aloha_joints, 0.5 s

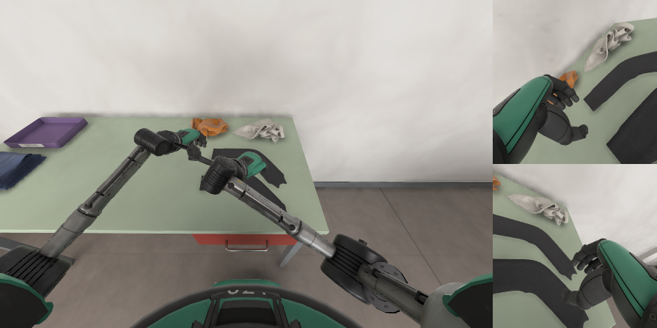R joints 29 4 -56 106 -29 -112 75, 441 -9 954, 20 -12 -97, 81 -54 23, 44, tips 15 17 124, 21 76 125, 4 76 125, -13 76 121, -28 79 109. L joints 24 37 -26 105 32 -56 16, 558 179 950, 23 -9 -97, -92 29 -25, 44, tips 15 -18 125, 21 -76 125, 4 -76 125, -13 -76 121, -28 -78 109. Torso joints 334. Base. Head 0 46. Camera 100 0 1389, 66 0 -75, 0 -100 0
[0.414, 0.651, -0.448, 1.841, 0.554, -0.975, 0.279, 0.45, 0.015, -0.018, 0.125, 0.021, -0.076, 0.125, 0.004, -0.076, 0.125, -0.013, -0.076, 0.121, -0.028, -0.078, 0.109, 0.502, 0.064, -0.984, 1.847, -0.509, -1.950, 1.313, 0.45, 0.015, 0.017, 0.124, 0.021, 0.076, 0.125, 0.004, 0.076, 0.125, -0.013, 0.076, 0.121, -0.028, 0.079, 0.109, 0.334, 0.000, 0.000, 0.000, -0.001, 0.799]

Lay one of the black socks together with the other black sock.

[0.642, 0.404, -0.555, 1.478, 0.370, -1.062, 0.361, 0.45, 0.015, -0.017, 0.125, 0.021, -0.076, 0.125, 0.004, -0.076, 0.125, -0.013, -0.076, 0.121, -0.028, -0.079, 0.109, 0.514, 0.078, -0.802, 1.693, -0.425, -1.869, 1.345, 0.45, 0.015, 0.017, 0.124, 0.021, 0.076, 0.125, 0.004, 0.076, 0.125, -0.013, 0.076, 0.121, -0.028, 0.079, 0.109, 0.334, 0.000, 0.000, 0.000, 0.000, 0.799]
